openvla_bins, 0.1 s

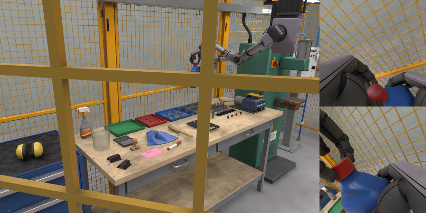R 332 -314 2285, -50 58 -64, -84 -16 52, 51, tips 15 13 124, 23 79 125, 5 79 125, -14 79 121, -34 78 109. L 329 -401 2253, -1 96 30, 87 15 -46, 30, tips 15 -23 124, 22 -69 125, 5 -68 125, -12 -43 56, -28 -40 51. Base. Camera 731, 1 -95 -30

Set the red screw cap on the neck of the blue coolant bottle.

128 128 128 128 128 128 96 128 128 128 128 128 128 128 128 128 128 128 128 128 128 128 128 128 128 128 161 138 42 128 128 128 128 128 128 128 128 128 128 128 128 128 128 128 128 128 128
